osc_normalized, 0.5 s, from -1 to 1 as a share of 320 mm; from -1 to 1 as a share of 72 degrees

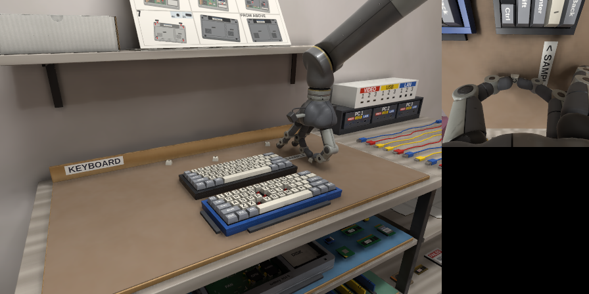R 499 -408 29, 0 0 -100, 91 -42 0, 8, tips 0 -18 158, 30 120 161, 0 13 159, -30 118 163. Base. Camera 203 349 352, 61 -71 -35, -76 -65 -2

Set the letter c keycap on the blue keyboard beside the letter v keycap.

[-0.011, 0.197, 0.120, 0.005, 0.000, 0.449, 1.00, 0.000, 0.004, 0.000, 0.000, -0.006, 0.005, 0.000, 0.000, 0.000, 0.000, -0.027, 0.020, 0.000, 0.000, 0.000]
